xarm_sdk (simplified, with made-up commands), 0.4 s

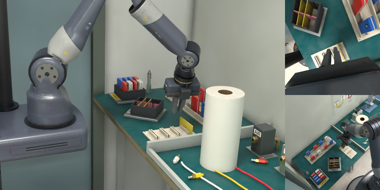R 485 -60 78, 3 31 -95, 99 -14 -1, 11. Base. Camera -234 -1405 677, 38 86 -34, 92 -39 3
arm.set_servo_cartesian([485.4, -60.0, 78.5, -179.4, -18.3, 81.9])
arm.set_gripper_position(87)
base.move(0.0, 0.0, 0.0)

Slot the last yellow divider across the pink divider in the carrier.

arm.set_servo_cartesian([507.0, -116.6, 73.7, -179.9, -19.1, 89.6])
base.move(-0.1, 0.0, 0.0)
